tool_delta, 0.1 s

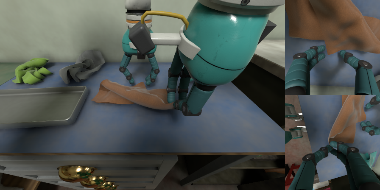R 70 142 142, 0 97 24, -1 -24 97, 0, tips 0 -9 146, 12 2 147, -12 1 147. L -9 194 286, -1 100 1, -100 -1 -3, 37, tips 0 28 146, 12 -26 147, -12 -26 147. Base. Head 0 43. Camera 1049, 0 68 73, 100 0 0

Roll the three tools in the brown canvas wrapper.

R500500500t500526485i500482490m500481490 L501497512499500498501t500500500i500500500m500500500
